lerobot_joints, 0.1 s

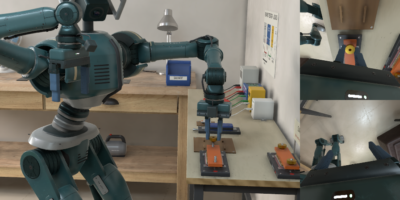R joints 35 115 -9 124 -57 101 -153, 262 -392 1096, 0 0 -100, 0 -100 0, 110. L joints 96 34 -105 100 -87 78 167, 458 132 875, 0 0 -100, 98 20 0, 28. Torso joints 347. Base. Camera 1087 -1417 1362, -48 85 -21, 87 50 1
{"right_j1.pos": 34.7, "right_j2.pos": 114.7, "right_j3.pos": -8.5, "right_j4.pos": 123.7, "right_j5.pos": -56.9, "right_j6.pos": 100.7, "right_j7.pos": -152.6, "right_grip.pos": 100, "left_j1.pos": 96.1, "left_j2.pos": 34.5, "left_j3.pos": -105.0, "left_j4.pos": 100.5, "left_j5.pos": -87.3, "left_j6.pos": 78.0, "left_j7.pos": 166.8, "left_grip.pos": 25, "t1.pos": 347.0, "forward.pos": 0.0, "left.pos": 0.0, "turn_left.pos": 0.0}

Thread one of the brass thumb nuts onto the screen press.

{"right_j1.pos": 34.7, "right_j2.pos": 114.7, "right_j3.pos": -8.5, "right_j4.pos": 123.7, "right_j5.pos": -56.9, "right_j6.pos": 100.7, "right_j7.pos": -152.5, "right_grip.pos": 100, "left_j1.pos": 95.4, "left_j2.pos": 34.0, "left_j3.pos": -105.3, "left_j4.pos": 99.8, "left_j5.pos": -87.5, "left_j6.pos": 77.7, "left_j7.pos": 167.0, "left_grip.pos": 18, "t1.pos": 347.1, "forward.pos": 0.0, "left.pos": 0.1, "turn_left.pos": 0.0}
